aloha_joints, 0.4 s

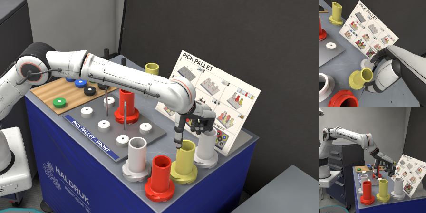R joints 32 36 66 15 75 -93, 719 -258 193, 0 1 -100, 88 48 0, 86, tips 21 13 177, 33 120 178, 9 120 178, -14 58 93, -30 55 85. Torso joints 462. Base. Camera 166 -1123 1053, 36 72 -59, 91 -41 6
[0.556, 0.622, 1.147, 0.266, 1.307, -1.630, 0.63, 0.021, 0.013, 0.177, 0.033, 0.120, 0.178, 0.009, 0.120, 0.178, -0.014, 0.058, 0.093, -0.030, 0.055, 0.085, 0.462, 0.000, 0.000, 0.000]

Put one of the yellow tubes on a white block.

[0.556, 0.622, 1.174, 0.285, 1.271, -1.639, 0.63, 0.021, 0.013, 0.177, 0.033, 0.120, 0.178, 0.009, 0.120, 0.178, -0.014, 0.058, 0.093, -0.030, 0.055, 0.084, 0.462, 0.000, 0.000, 0.000]
